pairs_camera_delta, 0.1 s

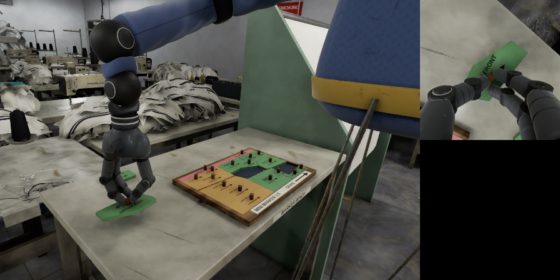R -201 136 651, -5 94 33, -98 -10 14, 1, tips 0 -12 177, 15 14 178, -15 7 177. Base. Camera 427, 5 -94 -33

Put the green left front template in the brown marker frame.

position x=+1 y=-4 z=+0 rotation rx=+0.0 ry=-0.2 rz=-0.1 grip=-1 thumb thumb_x=+0 thumb_y=+3 thumb_z=-1 index index_x=+0 index_y=-4 index_z=-1 middle middle_x=+0 middle_y=+0 middle_z=+0
